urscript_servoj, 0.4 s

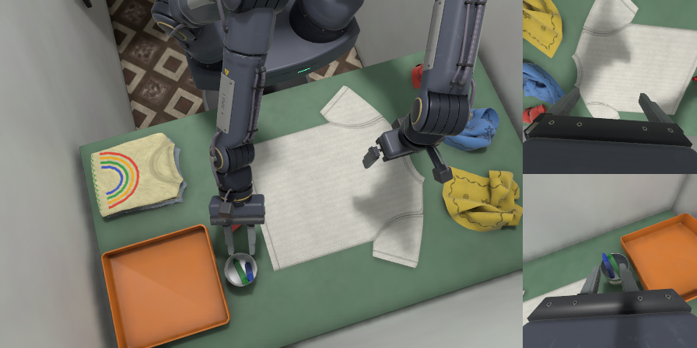R joints -45 54 -58 114 -12 -19 44, 588 -226 134, 76 -17 -62, -27 -96 -8, 35. L joints -16 32 -3 89 -20 65 23, 496 144 193, 0 0 -100, 0 -100 0, 110. Torso joints 495. Base. Camera 653 -196 984, -24 7 -97, 29 96 0
servoj([-0.7880, 0.9369, -1.0091, 1.9860, -0.2134, -0.3344, 0.7642]) # right
rq_move(174) # right
servoj([-0.2706, 0.5653, -0.0440, 1.5559, -0.3517, 1.1294, 0.4014]) # left
rq_move(0) # left
set_torso([0.495])
set_base([0.000, 0.000, 0.0000])

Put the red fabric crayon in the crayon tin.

servoj([-0.8078, 0.8622, -0.9626, 1.8863, -0.1636, 0.0831, 0.8262]) # right
set_base([0.000, 0.000, 0.0001])
